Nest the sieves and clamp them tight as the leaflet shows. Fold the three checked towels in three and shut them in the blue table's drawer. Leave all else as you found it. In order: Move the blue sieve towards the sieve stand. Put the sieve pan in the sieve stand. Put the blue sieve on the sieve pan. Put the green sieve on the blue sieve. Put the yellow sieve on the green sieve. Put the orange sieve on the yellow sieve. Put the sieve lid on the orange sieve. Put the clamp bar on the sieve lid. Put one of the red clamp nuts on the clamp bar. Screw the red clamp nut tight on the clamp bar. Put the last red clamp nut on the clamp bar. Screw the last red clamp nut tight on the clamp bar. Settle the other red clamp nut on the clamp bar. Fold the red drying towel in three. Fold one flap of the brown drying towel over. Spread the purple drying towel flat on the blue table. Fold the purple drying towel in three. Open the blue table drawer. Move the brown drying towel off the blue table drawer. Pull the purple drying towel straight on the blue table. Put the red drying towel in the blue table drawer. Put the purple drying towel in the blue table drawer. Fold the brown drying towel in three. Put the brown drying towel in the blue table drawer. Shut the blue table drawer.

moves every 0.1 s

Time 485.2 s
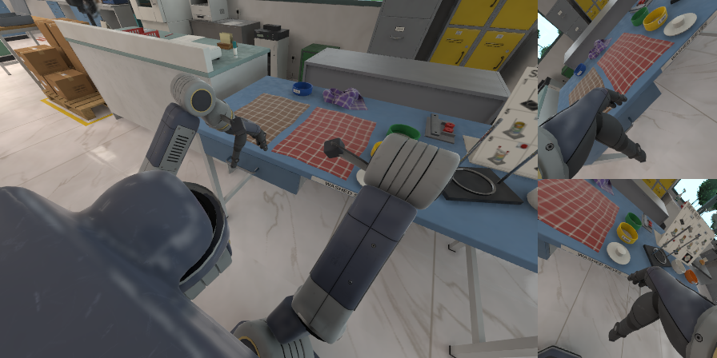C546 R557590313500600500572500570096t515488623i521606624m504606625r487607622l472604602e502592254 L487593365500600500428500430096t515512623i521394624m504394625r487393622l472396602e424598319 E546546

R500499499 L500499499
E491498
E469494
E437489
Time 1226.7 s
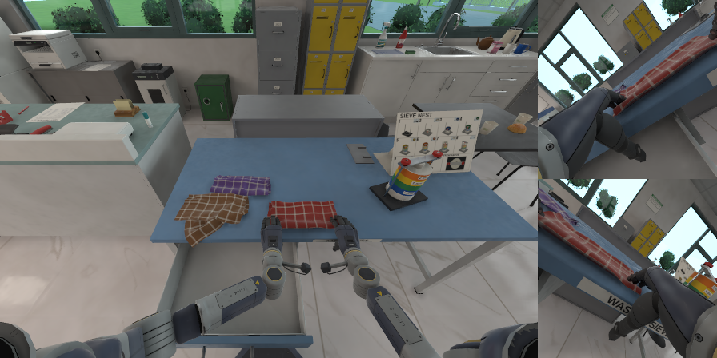C544 R566675353500582558500442582096t515489624i521604625m504606625r487605622l472603603e585629229 L508675353500581558500558419096t515511623i521396625m504394625r488395622l472397603e439633266 E500544

R500503496503500500500t500504501i500497500m500496500r500496500l500499501e507497500 L499503496503500500500t500496501i501502500m500505500r500503500l500502501
R500502495504500500500m500495500r500497500l500498501e512495501 L500502495504500500500t500492502i500503501m500502500r500505500l500503502
R500501495504500500500t500506501i500495501m500498500r500495500l500496502 L500501494504499500500t500482503i500509503m500505501r500506500l500504502
R500501495504500500500t500517503i500489503m500495501r500495500l500497502 L499501494504499500500t500497500i500505501m500506501r500504500l500501501
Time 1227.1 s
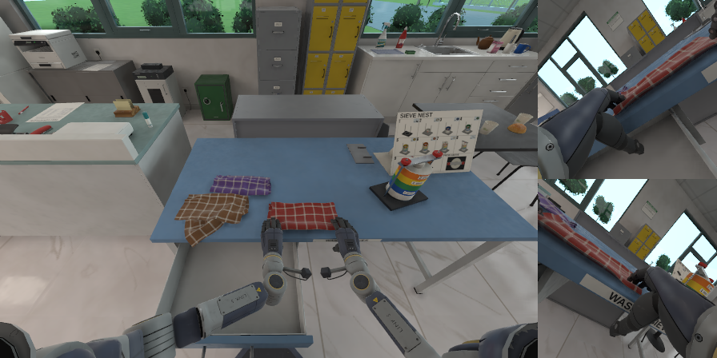C544 R566675352500578563500437578093t515495625i521602625m504604625r487600622l472598606e589627229 L508675351500578563500563422086t515498626i521399626m504397625r488401622l472401605e439634264 E500544

R500501495504500500500t500504500i500493501m500494501r500495500l500498501 L499500495504500500500t500500499i500505500r500504500l500502501
R499500495504500500500t500500499e516491507 L499501495504500500500i500501500m500505500l500501500
R499501494504500500500t500496498i500501500m500496500r500496500l500497501e516490508 L499501495504500500500t500499499i500504499m500504500r500504500l500502501
R500501495504500500500t500501499m500496500e513492507 L499501494503500500500t500498500i500505499m500504500r500503500
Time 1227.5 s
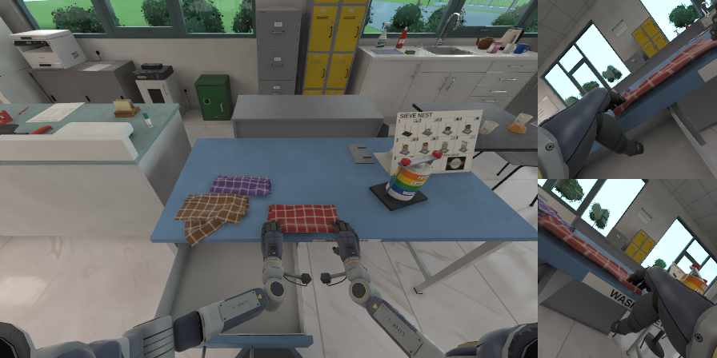C544 R566676350500573568500432573085t515499624i521600625m504600626r487594622l473595607e596623232 L508675350500573568500568427083t515500625i521403626m504402625r488405622l472402606e439634263 E500544

R500500495504500500500t500504500m500492500r500495500l500498501e510494507 L499500495503500500500t500496500i500507499m500505500r500504500l500506503
R500499495504500500500t500506501i500496501m500499500r501500500l500501500e509494507 L499500495504500500500t500496500i500503500m500505500r500504500
R500499495504500500500t500516500i500489501m500496500r500501500l500500501e508495507 L500500495504500500500t500496500i500505500m500505500r500504500l500503501
R499499496504500499500t500503500i500494500m500495500r500496500l500496501e507496507 L500499495504500500500t500496500i500505500m500505500r500504500l500504501
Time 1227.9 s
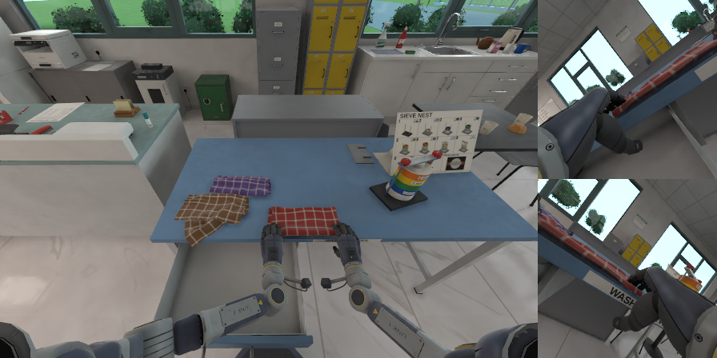C544 R566675348500569572500428569069t515511625i521594626m504596625r488593622l473594607e600621235 L508675348500569572500572431074t515496625i521407625m504406625r488410622l473409609e439634263 E500544

R499498496504500499500t500501499i500492499m500489500l500496502e506496506 L499499495504500500500t500496500m500509500r500504500l500505501
R500498496t500498499i500492499m500490500r500495500l500494502 L499499496i500505500m500505500r500504500
R500497497t500503500i500490500r500495500l500493501 L499498497t500497500i500505500m500505500r500505500l499500499
R499498497i500495500r500495500 L499497497t500496500i500505500m500505500r500505500l499498499
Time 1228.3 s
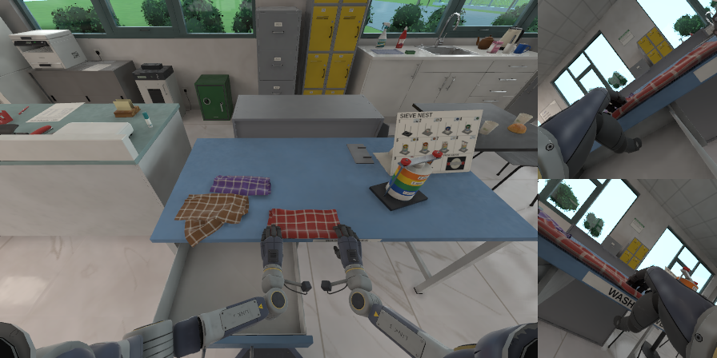C544 R566674347500567574500426567061t515510624i521585626m504587625r488586622l473585609e602619236 L508674347500567574500574433065t515492625i521412625m504412625r488416622l474417611e439634262 E500544

R499498497t500505500i500495500m500495500r500495500l500496500e504497503 L499497497i500505500m500505500r500505500
R499498497i500496500m500495500r500495500l500497500 Lt500496500i500505500m500505500r500504500l499497498
R499498497t500503500i500495500m500495500r500495500l500496500 L499498498t500496500i500505500m500505500r500505500l499495498
R500497497t500504500i500495500m500495500r500495500l500496500 L499497497t500496500i500505500m500505500l499492498
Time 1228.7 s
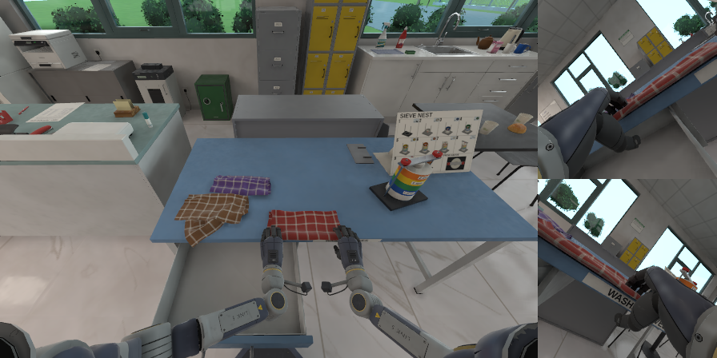C544 R566673346500567574500426567053t515515624i521582626m504583626r488579622l472580609e603618236 L508673346500567574500574433055t515487625i521417625m504417626r488422622l474416611e439635260 E500544

R500497497m500495500r500495500l500496500 L500497497t500496500i500505500m500509500r500505500
R499497498t500504500i500495500m500494500r500495500l500496500 L500497497t500496500i500505500m500505500
R499498498t500503500i500495500m500494500r500495500l500496500e504496504 L499497497t500496500i500505500m500506500r500505500
R500498497t500504500i500495500m500494500r500496500l500496500e505496504 L499498497t500496500i500505500m500506500
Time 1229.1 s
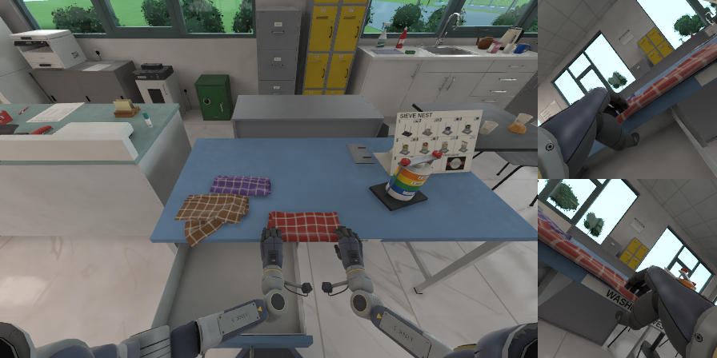C544 R566673345500567574500426567043t515519624i521577626m504578626r488573622l472575609e604617236 L508672345500567574500574433044t515482625i521423625m504423626r488427622l473410609e438635259 E500544

R499497497t500504500i500494500m500494500r500495500l500495500 L499498497t500496500i500505500m500506500r500505500
R499497497t500504500i500494500m500494499l500496500 L499498497t500496500i500505500m500506499
R499497497t500504500i500494500m500493499 L499497498t500496500i500505500m500507499
Ri500497499m500498499r500497500l500497500 L500498498t500496500i500505500
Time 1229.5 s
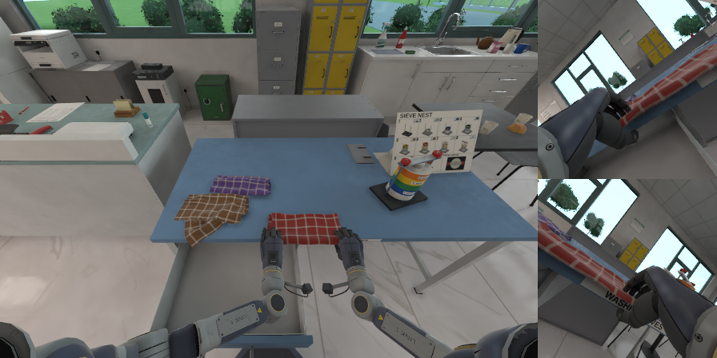C544 R566671344500567574500426567034t516523624i521572626m504572625r488569622l472571609e605616236 L508671344500567574500574433035t515478625i521428625m504428626r488431622l473409609e438635258 E500544

Rt500512497i500492498m500496499r500496500l500496500 Lt500497499i500502499m500501499r500503500
Rt499501500i500497500m500496500r500501500l500501500 Lt501486497i500507499m500504499r500504500l500501500
Rt500505499i500496500m500498500r500499500l500499500 Lt500497500i500503500m500502500l500507500
Rt500496501i500499500m500498500r500502500l500502500 Lt500490498i500507499m500504500l500515500
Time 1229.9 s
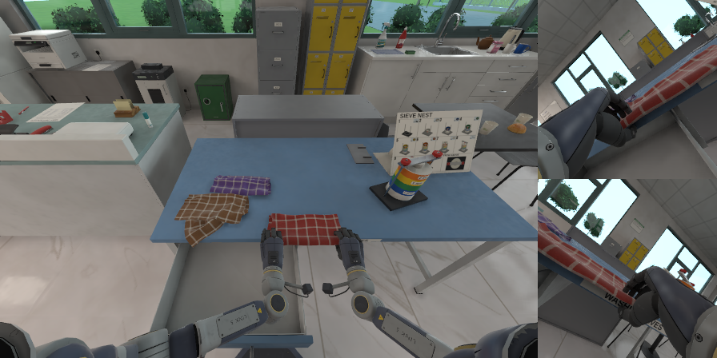C544 R566671344500567574500426567025t515529623i521569626m504570625r488567622l472569609e605616236 L508671344500567574500574433024t516470623i521431625m504430625r488434622l473415609e438635258 E500544

Rt500497501m500498500 Lt499505501i501500500m501500500r500498500l500503500
Rm500497500 L499501500t499500500i500503500m500502500r500502500l500506500
Lt500497499i500505499m500503499l500512500
Ri500498500m500496499 Lt501496499i500505499l500515500
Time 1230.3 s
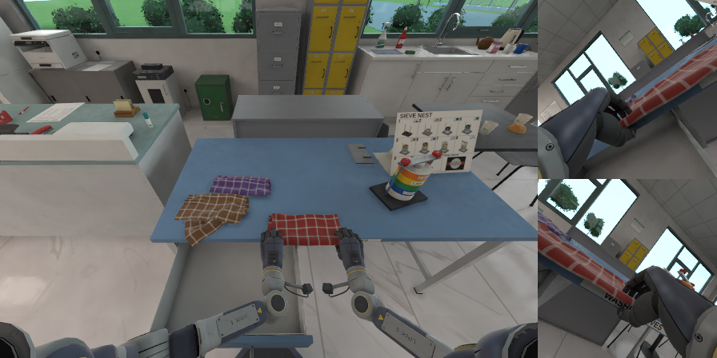C544 R566671345500567574500426567029t515526625i521569625m504570626r488568622l472570609e605616236 L508671344500567574500574433021t515467623i521432625m504431625r488436622l473429609e438635258 E500544

Lt500499500i500504499m500502499
Rm500496499 Lt500502501i500502500m500501500
Rt500502500i500497500m500496499r500498500l500498500 Lt500503501
R500500499t500504499i500497499m500498499r500494500l500495500 L499501498t500496499i500505499m500503500l500501500
R500499498t500501500i500498500m500498500r500497500l500497500e504497504 L499500498t501487496i500510497m500505498r500502500
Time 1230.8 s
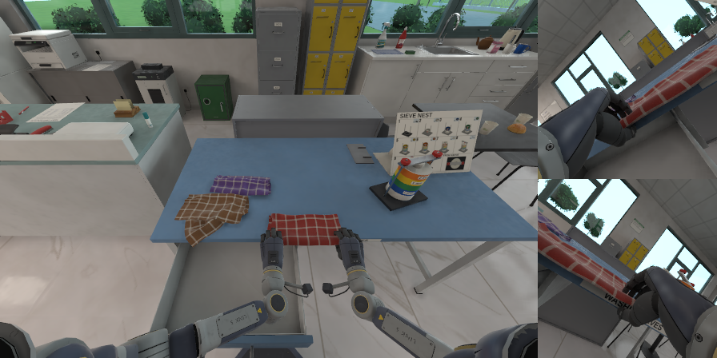C544 R566671345500567574500426567026t515527624i521568626m504569625r488566622l472568609e605616236 L508671344500567574500574433021t515468623i521432626m504431625r488436622l473435609e438635258 E500544

R499499497t500504500i500494500m500495500r500497500l500497500 L499499498t502477491i499516495m500509497l500501500e499500501
R499498497r500497500l500497500 L500499497t504473487i499519494m501510497l500501500
R499498497t500504500i500493499m500494499r500496500l500496500 L499499497t502483492i499515495m501507498r500501500l500501500
R500498497t500504500i500493499m500494499r500496500l500495500 L498499498t501491497i500511497m500505499r500502500l500502500
